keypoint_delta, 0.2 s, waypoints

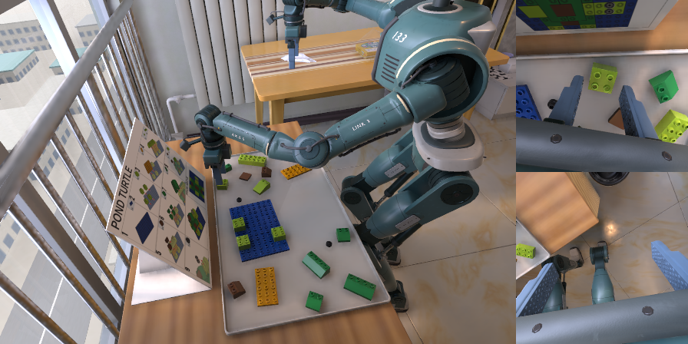R 95 445 1166, 0 100 0, 20 0 98, 110. L -172 647 768, 0 100 0, 10 0 99, 43. Base. Camera 700, -5 64 77, 100 8 0

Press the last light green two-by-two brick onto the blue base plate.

R500500500 L499510500500500501500500501 B500500500
